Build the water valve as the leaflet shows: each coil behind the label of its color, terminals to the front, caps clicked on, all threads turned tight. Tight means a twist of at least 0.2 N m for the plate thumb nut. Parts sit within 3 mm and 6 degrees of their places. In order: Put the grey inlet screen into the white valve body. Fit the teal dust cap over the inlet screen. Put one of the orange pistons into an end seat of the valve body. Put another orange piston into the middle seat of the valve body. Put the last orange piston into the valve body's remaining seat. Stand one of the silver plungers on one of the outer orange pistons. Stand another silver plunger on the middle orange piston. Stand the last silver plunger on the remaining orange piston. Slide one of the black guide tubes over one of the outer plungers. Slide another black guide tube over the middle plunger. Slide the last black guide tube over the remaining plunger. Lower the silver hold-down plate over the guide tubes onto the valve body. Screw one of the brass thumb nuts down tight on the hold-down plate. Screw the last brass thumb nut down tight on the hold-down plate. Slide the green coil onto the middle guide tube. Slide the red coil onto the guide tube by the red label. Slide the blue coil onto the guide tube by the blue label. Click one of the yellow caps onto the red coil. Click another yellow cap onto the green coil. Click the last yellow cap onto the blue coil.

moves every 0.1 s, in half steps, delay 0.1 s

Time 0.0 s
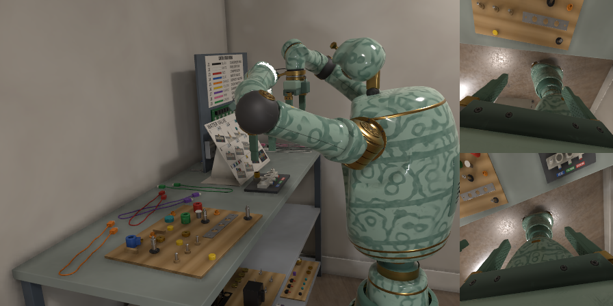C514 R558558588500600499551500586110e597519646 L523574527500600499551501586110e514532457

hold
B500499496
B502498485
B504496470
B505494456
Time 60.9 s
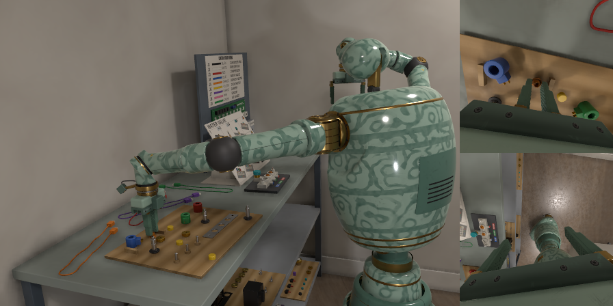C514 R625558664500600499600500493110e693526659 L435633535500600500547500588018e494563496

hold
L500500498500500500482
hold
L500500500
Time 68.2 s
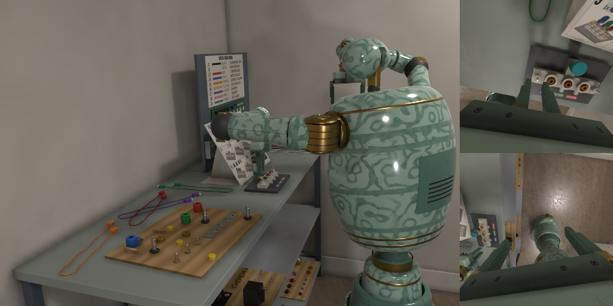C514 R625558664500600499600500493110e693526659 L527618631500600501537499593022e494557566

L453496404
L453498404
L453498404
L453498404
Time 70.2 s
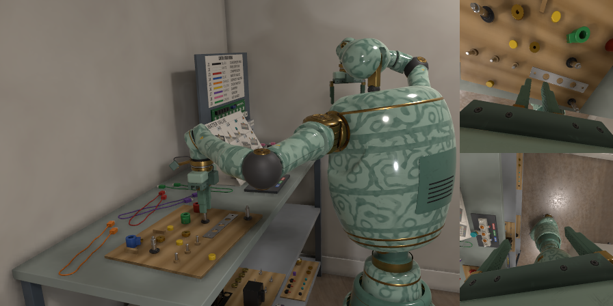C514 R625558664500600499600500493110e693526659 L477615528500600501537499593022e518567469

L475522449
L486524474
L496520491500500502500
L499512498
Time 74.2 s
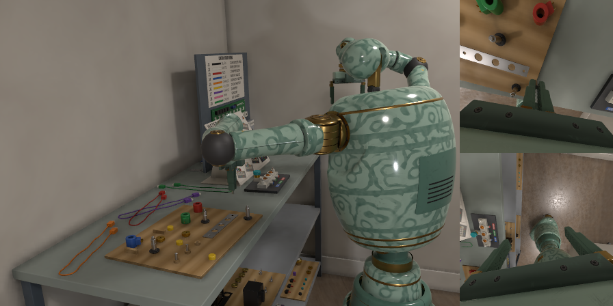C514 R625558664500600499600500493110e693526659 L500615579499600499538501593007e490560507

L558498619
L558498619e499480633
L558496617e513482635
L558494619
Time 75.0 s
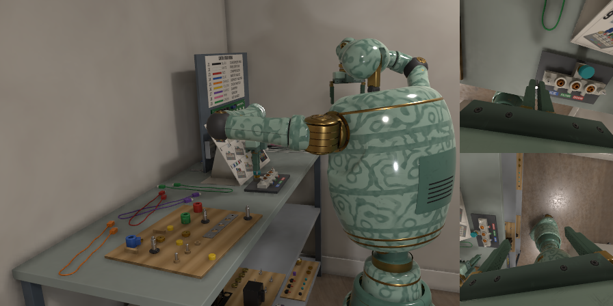C514 R625558664500600499600500493110e693526659 L525615630500600499538501593007e494555565

L558498617
L552504607
L545510593
L531524561
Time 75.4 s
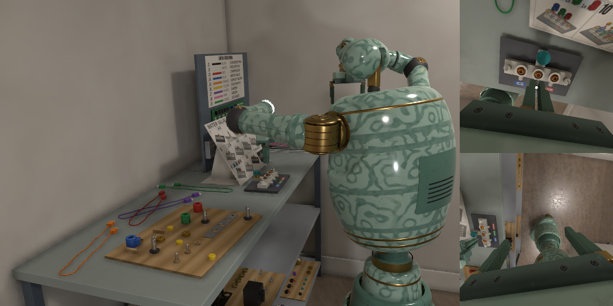C514 R625558664500600499600500493110e693526659 L537615655500600499538501593007e511556588

L515536530
L503532511
L499520504
L500510500
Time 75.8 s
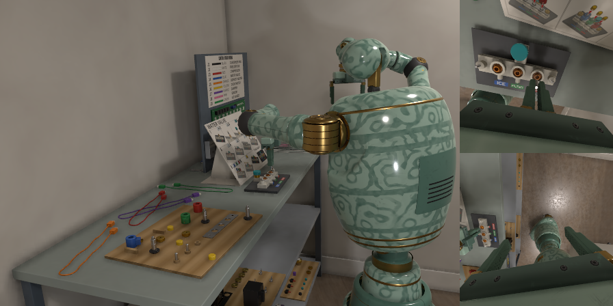C514 R625558664500600499600500493110e693526659 L541621663500600500538500593007e519561595

hold
hold
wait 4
L500500500
L498502501
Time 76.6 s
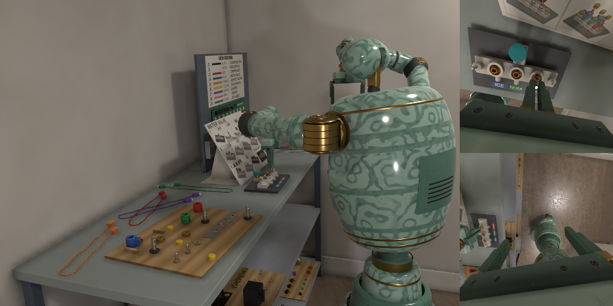C514 R625558664500600499600500493110e693526659 L541622664500600500538500593007e519561595

L498506501
L498508501
L500508500
L500510498
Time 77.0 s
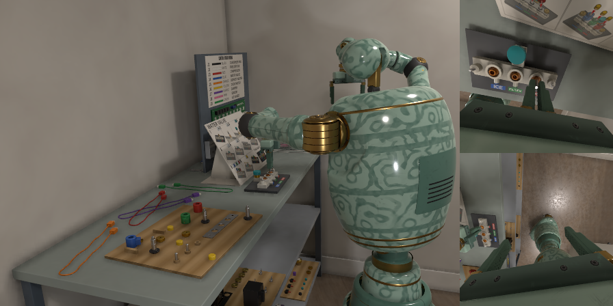C514 R625558664500600499600500493110e693526659 L541624664500600500538500593007e519562595

L500508498
L500506500
L500502500
hold
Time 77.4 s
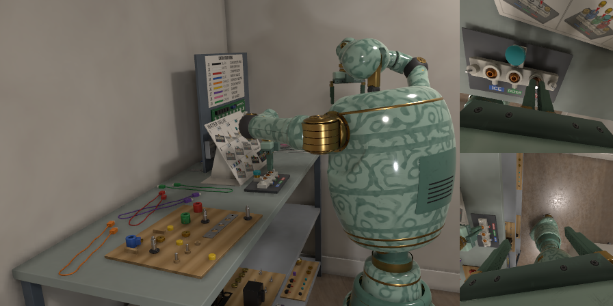C514 R625558664500600499600500493110e693526659 L541626664500600500538500593007e519564595

hold
hold
L500498498500500500510
hold
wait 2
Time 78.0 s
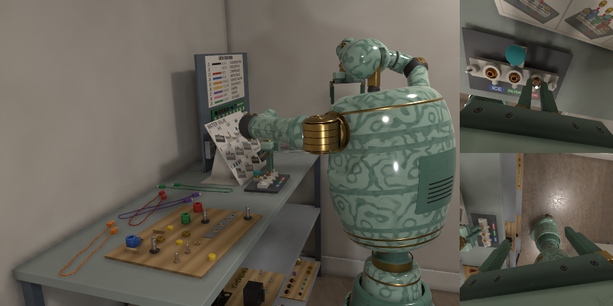C514 R625558664500600499600500493110e693526659 L541626664500600500538500593017e519564595

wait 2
L500480500
L498460493
L481454458
L464462419500500500506
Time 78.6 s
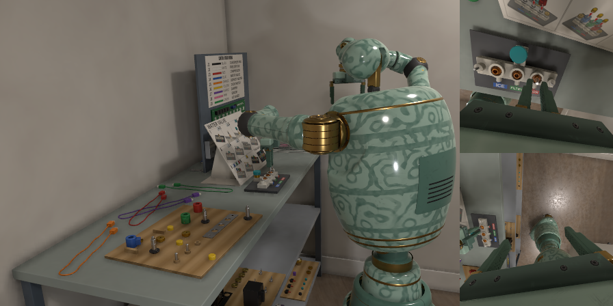C514 R625558664500600499600500493110e693526659 L540620663500600500538500593017e518561595

L451478396
L447492388
L447498386
L447498386
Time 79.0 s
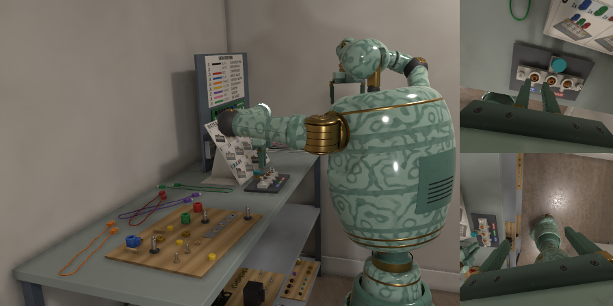C514 R625558664500600499600500493110e693526659 L529616641500600501538499593023e501556577

L447500386
L447500386
L447500386
L447500386
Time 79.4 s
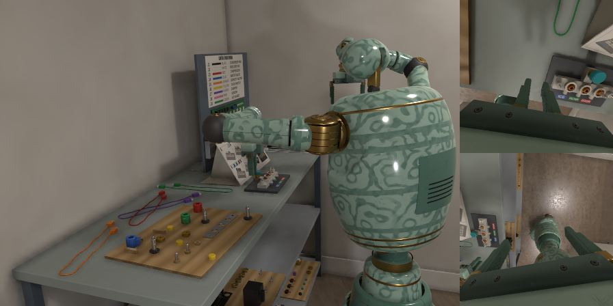C514 R625558664500600499600500493110e693526659 L518616616500600501538499593023e489556553

L447500386498500501500
L446500384
L446500384
L447500386
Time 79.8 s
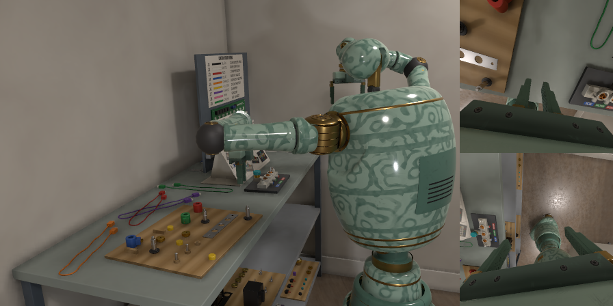C514 R625558664500600499600500493110e693526659 L506616592500600501538499593023e486558525

L447500386
L447500386
L447500386
L447500386
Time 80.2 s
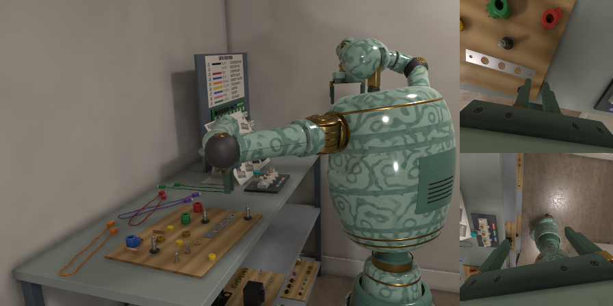C514 R625558664500600499600500493110e693526659 L495616568500600501538499593023e494561498

L445500386
L446500384498500501500e566516421
L446500384e565518434
L447500386e560520447
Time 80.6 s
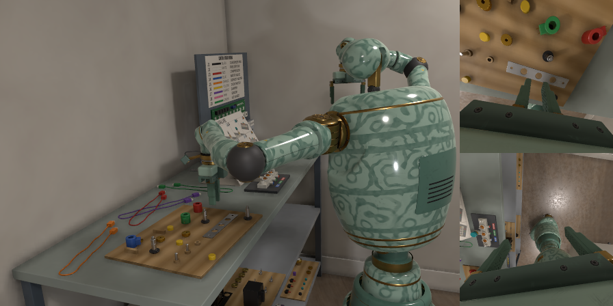C514 R625558664500600499600500493110e693526659 L483615543500600501538499593023e508564478

L447500386e556514454
L447500386e547516466
L449502389e539516474
L453506398e526518486
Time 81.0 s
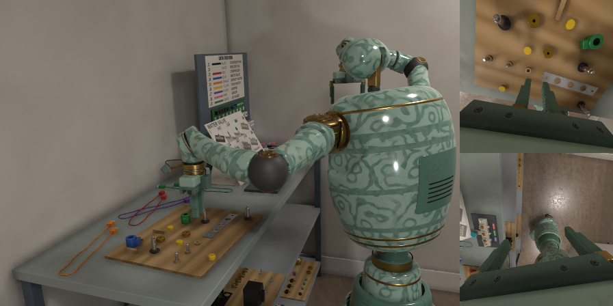C514 R625558664500600499600500493110e693526659 L471615519501600501538499593023e520568467

L463514423e519518490
L476522447e512516495
L489524470e507514498
L497522489e504512499
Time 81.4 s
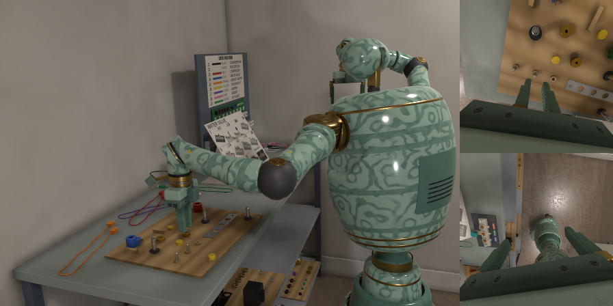C514 R625558664500600499600500493110e693526659 L465619505501600501538499593023e524572465

L498512500
hold
hold
hold
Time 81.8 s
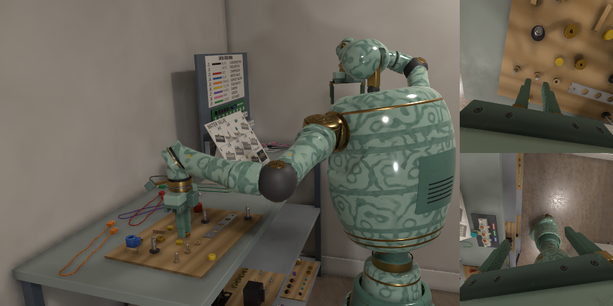C514 R625558664500600499600500493110e693526659 L464621504500600500538500593023e524574465

hold
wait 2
L504516501
L506534501
L504542501e508522500
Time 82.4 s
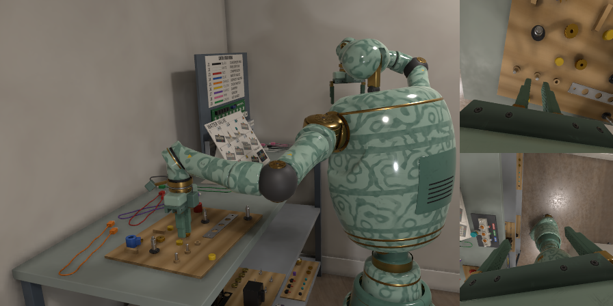C514 R625558664500600499600500493110e693526659 L464623504500600500538500593023e525574465

L502538500500498502500e506522501
L502528500e503518503
L502516499500500500500e504512501
L500508498e500500500
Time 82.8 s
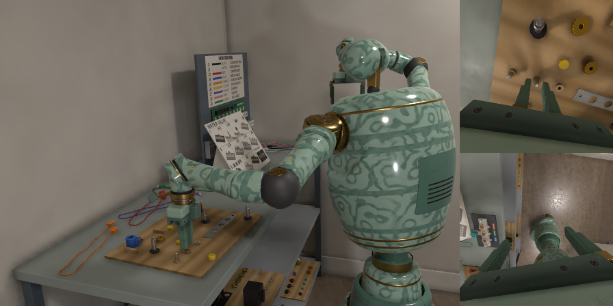C514 R625558664500600499600500493110e693526659 L465631505500600500537500593023e526578465

hold
hold
L500498500500500500477
hold
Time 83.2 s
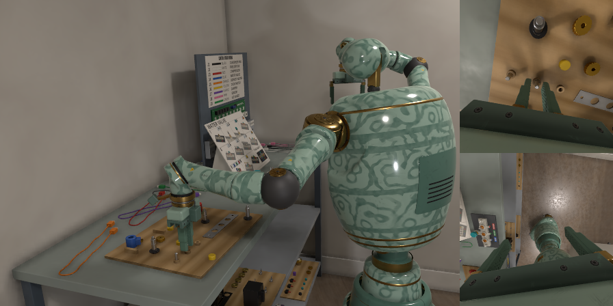C514 R625558664500600499600500493110e693526659 L465632505500600500537500593023e526578465

L502500500
hold
L500500498
hold
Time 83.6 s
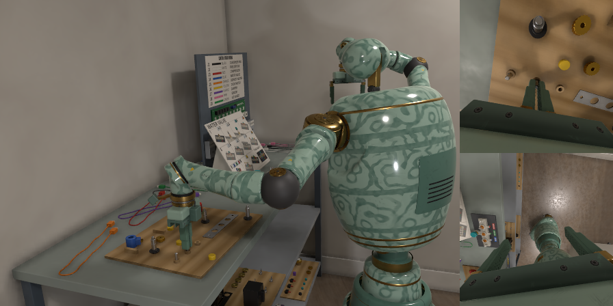C514 R625558664500600499600500493110e693526659 L465632505500600500537500593007e526578465

hold
L500482500
L503460503
L514436526e492474498
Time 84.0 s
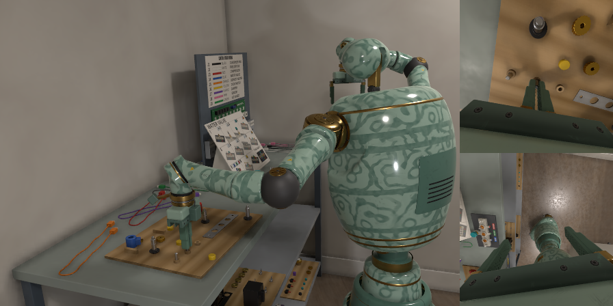C514 R625558664500600499600500493110e693526659 L465630505500600500537500593007e526577465

Re500500500 L528426554e485466503
L540448582e475468510
L547478602e467474517
L552492609e457474527
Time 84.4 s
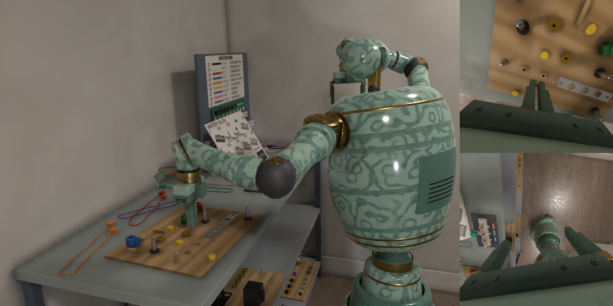C514 R625558664500600499600500493110e693526659 L470618515499600499537501593007e523571466

L554494610e450480535
L554494610e441482548
L555496612e436486559
L553494612
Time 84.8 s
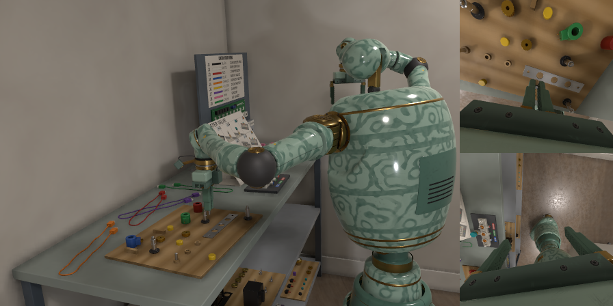C514 R625558664500600499600500493110e693526659 L481616539499600499537501593007e512566474

L554496610
L555496612
L555494612
L553494612502500499500
